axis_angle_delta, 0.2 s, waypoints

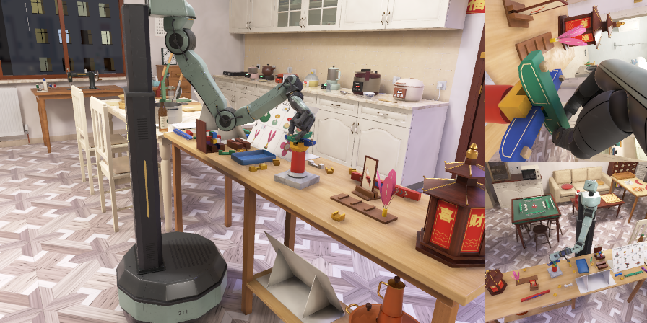R 453 -438 211, -59 -29 -75, 42 -91 2, 3, tips 20 40 148, 22 72 150, 8 53 78, -13 50 70. Base. Camera -231 -1714 556, 32 89 -31, 94 -33 2

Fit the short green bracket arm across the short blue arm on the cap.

position: 0.0 0.0 -0.5; gripper: 0.0; thumb: 0.5 3.3 -1.3; index: 0.5 -3.3 -1.5; middle: 0.0 0.0 0.1; ring: 0.0 0.0 0.0
base: 0.0 0.0 0.0
